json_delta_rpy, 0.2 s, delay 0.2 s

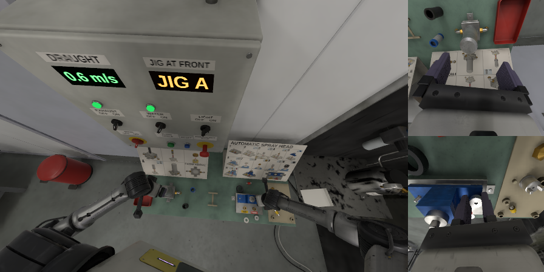R 335 -292 52, 0 0 -100, 43 -90 0, 23. L 196 264 245, 0 0 -100, 0 100 0, 94. Base. Camera 219 20 939, 41 14 -90, 32 -95 0

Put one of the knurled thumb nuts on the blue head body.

{"right": {"position": {"x": 0.1, "y": 0.0, "z": 0.0}, "rotation": {"roll": -0.4, "pitch": 0.4, "yaw": -22.5}, "grip": 0.13}}
